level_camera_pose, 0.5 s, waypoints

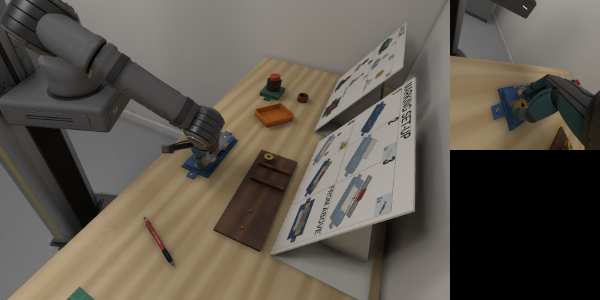R -46 502 518, 0 100 -1, -7 1 100, 18, tips 14 23 105, 18 53 106, 3 55 105. Camera 539, 3 67 74, 100 -4 0
R489625379500600499493501600018t500500500i500500500m500500500

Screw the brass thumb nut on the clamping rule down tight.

R489626380500600500596500529004t500513497i499491497m500495498
